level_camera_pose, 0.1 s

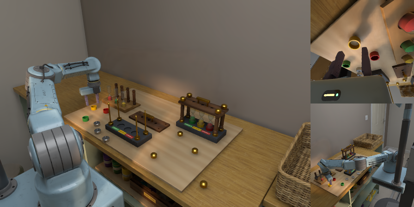R -324 556 1129, 3 100 -7, 88 0 48, 45. Base. Camera 614, 0 45 89, 100 1 0
R419639532503600493588500548045 B500500500

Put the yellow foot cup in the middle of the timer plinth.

R419643533503600494588500548045
